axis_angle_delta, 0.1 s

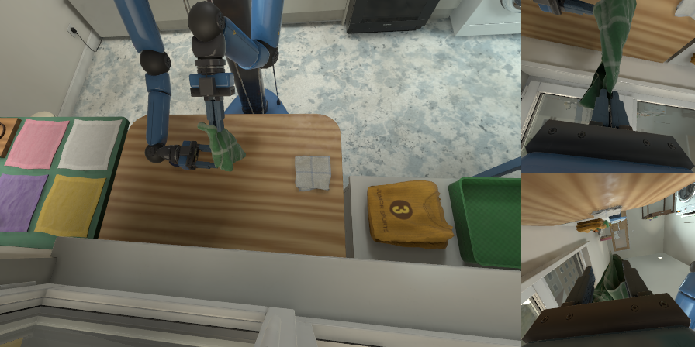R 514 2 282, 3 100 -5, -100 3 0, 51. L 523 81 521, 74 0 -67, 0 100 0, 8. Base. Camera 812 276 1028, -31 -14 -94, -8 99 -12

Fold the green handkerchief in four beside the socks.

right position: 0.0 0.8 0.0; gripper: 4.8
left position: 0.0 0.0 0.0; gripper: 0.5
base: 0.0 0.0 0.0
